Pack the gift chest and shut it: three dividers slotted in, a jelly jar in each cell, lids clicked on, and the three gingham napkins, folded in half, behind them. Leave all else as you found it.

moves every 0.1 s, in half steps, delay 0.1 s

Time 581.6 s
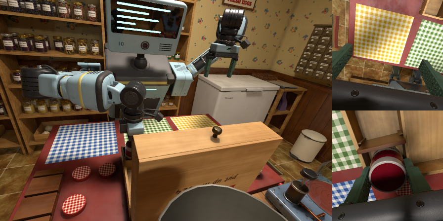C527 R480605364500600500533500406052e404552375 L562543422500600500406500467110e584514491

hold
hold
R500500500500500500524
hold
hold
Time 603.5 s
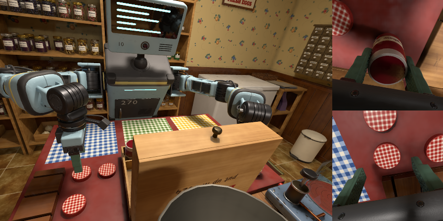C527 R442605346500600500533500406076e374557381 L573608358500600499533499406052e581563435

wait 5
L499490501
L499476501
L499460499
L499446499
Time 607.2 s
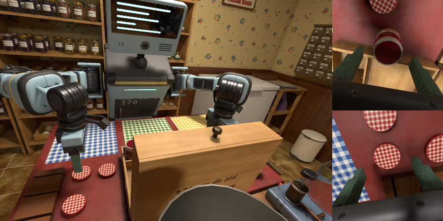C527 R442605346500600500533500406076e374557381 L555599371500600500532500405075e586558441

L500540500
L500528500
L500514500
hold
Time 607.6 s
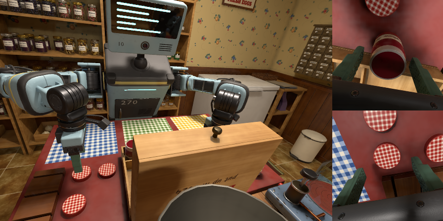C527 R442605346500600500533500406076e374557381 L555606371500600500533500405075e587561441

hold
L500498500500500500460
L500498500500500500460
L500500500500500500460
L500500500500500500460
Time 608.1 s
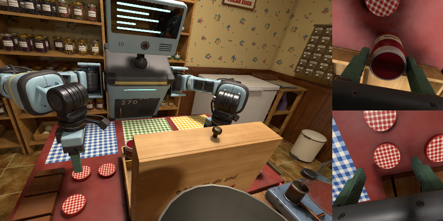C527 R442605346500600500533500406076e374557381 L555605371500600500533500405053e587561441

L500500500500500500490
L500500500500500500490
L500500500500500500490
hold
hold
hold
hold
L500502500
hold
L500504500
L500506500
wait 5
L500502500
L501496501
L501486501
L503474503
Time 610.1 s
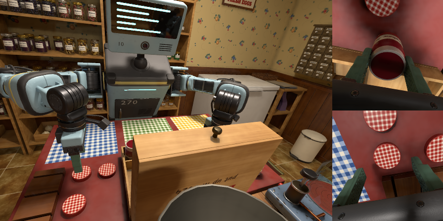C527 R442605346500600500533500406076e374557381 L555605371500600500533500405052e587561441

L501470501
L501472499
L501478499
L500484500
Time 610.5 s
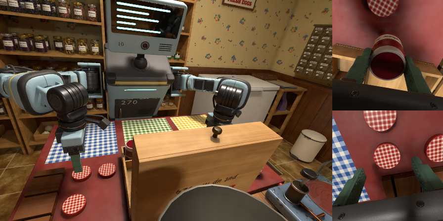C527 R442605346500600500533500406076e374557381 L556600371500600500533500405052e586559441

hold
L500496500
L500498500
hold
hold
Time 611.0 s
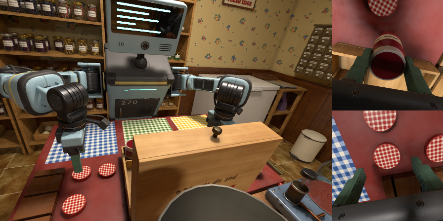C527 R442605346500600500533500406076e374557381 L556598371500600500533500405052e586558441

L500492500
L500482500
L499472501e496482502
L499464501e494476503
L496458502
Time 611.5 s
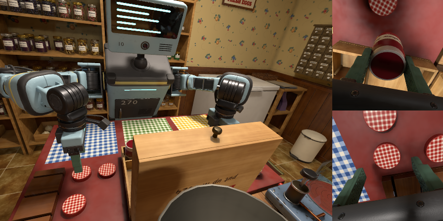C527 R442605346500600500533500406076e374557381 L556594371500600500533500405052e585555441

L490456502
L483460503
L473464505
L466470507e486472498
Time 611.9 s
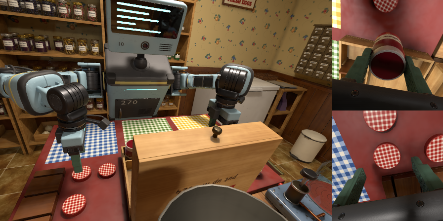C527 R442605346500600500533500406076e374557381 L554586371500600500533500406052e583551440

L462478509e486468501
L456486509e486476498
L454492506
L454496506
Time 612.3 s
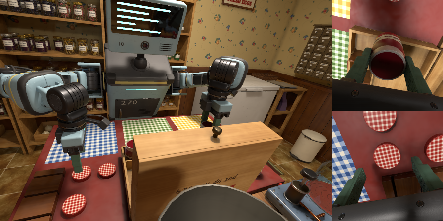C527 R442605346500600500533500406076e374557381 L545581373500600500533500405052e580546440

L452498508
L452498508
L452498508
L452498508
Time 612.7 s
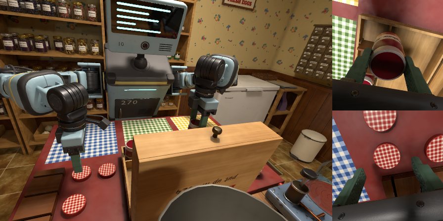C527 R442605346500600500533500406076e374557381 L535581375501600500533500406052e577545437

L452498508
L454500506
L456502506
L459508506
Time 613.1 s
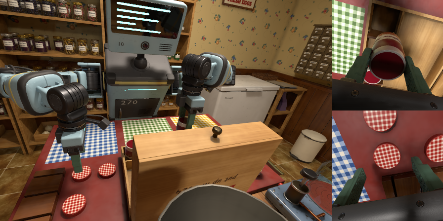C527 R442605346500600500533500406076e374557381 L524581376500600500533500406052e573544434

L468512503
L477512501501500501500
L485508502
L493504502
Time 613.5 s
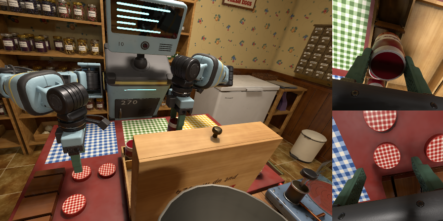C527 R442605346500600500533500406076e374557381 L517584377500600500533500405052e570544432

hold
hold
hold
L500504500
L500514500
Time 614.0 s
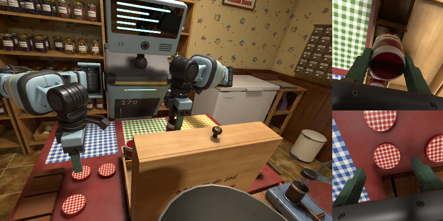C527 R442605346500600500533500406076e374557381 L516585377500600500533500406052e569545432

L501526501499500499500
L501534501
L500540500
L500542500e507516498
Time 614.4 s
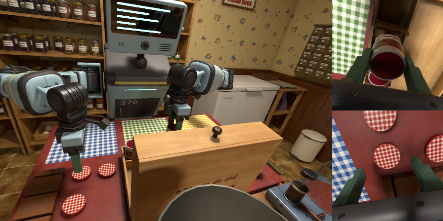C527 R442605346500600500533500406076e374557381 L516591377500600500533499405052e571547431

L500540500e506512500
L500536500
L500528500
L500518500
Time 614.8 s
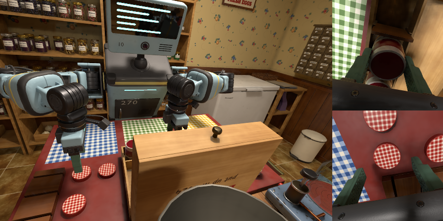C527 R442605346500600500533500406076e374557381 L516600377500600500533500405052e572551431

L500508500
hold
hold
L500500500
L500504500
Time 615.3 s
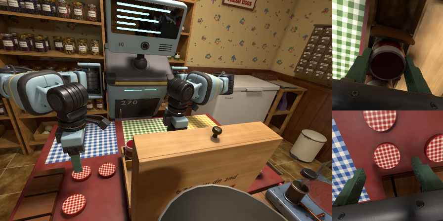C527 R442605346500600500533500406076e374557381 L516602377500600500533499405052e572552431

L500506500
L500504500
L500504500
L500504500
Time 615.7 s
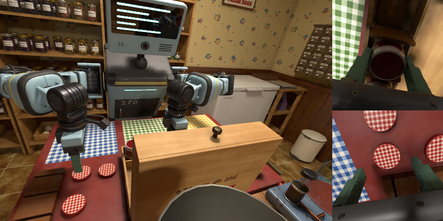C527 R442605346500600500533500406076e374557381 L516604377500600500533500405052e572553431

L500504500
L500508500
L500498500
hold
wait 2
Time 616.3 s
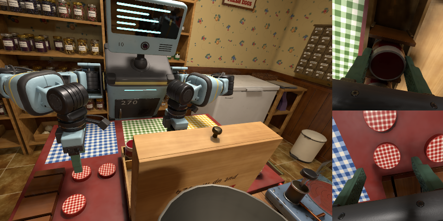C527 R442605346500600500533500406076e374557381 L516604377500600500533500405052e572553431

hold
hold
L500500500500500500524
hold
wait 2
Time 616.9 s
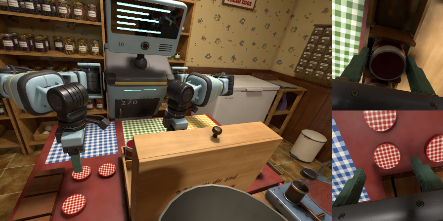C527 R442605346500600500533500406076e374557381 L516604377500600500533500405074e572553431

hold
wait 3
L500494500
L500480500
L501462501
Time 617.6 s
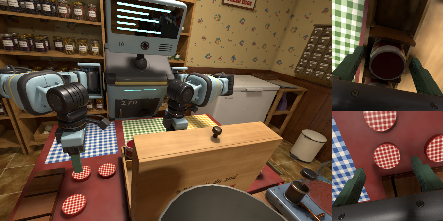C527 R442605346500600500533500406076e374557381 L516603377500600500533500405076e572553431

L506446503
L524444503
L555462505
L582480508
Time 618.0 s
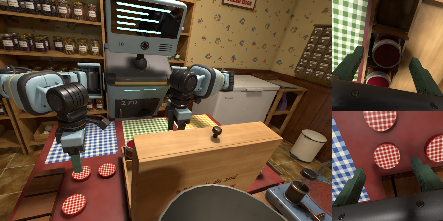C527 R441605346500600500533500406076e374557381 L520592377500600500533499405076e575548434

L594488510
L597492508e547502543
L596494502
L597496495
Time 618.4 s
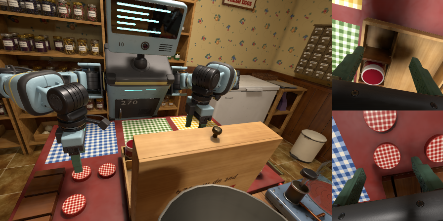C527 R442605346500600500533500406076e374557381 L541589379500600500533500405076e585549443

L597502486
L598504479500498500500
L595502476
L595500476
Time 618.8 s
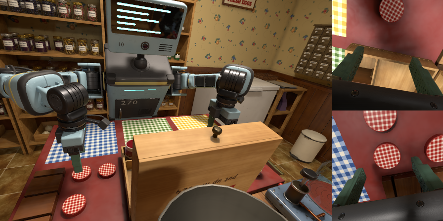C527 R442605346500600500533500406076e374557381 L563589376499600500533500406076e589552447

L594502478
L595504479
L595504479
L587506480
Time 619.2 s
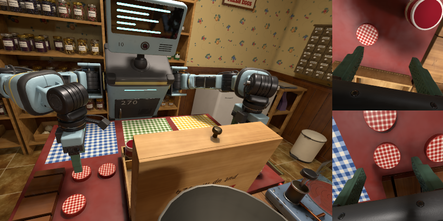C527 R442605346500600500533500406076e374557381 L584589371499600500533501406076e589554445

L574514482
L555522485
L531526487
L514522494
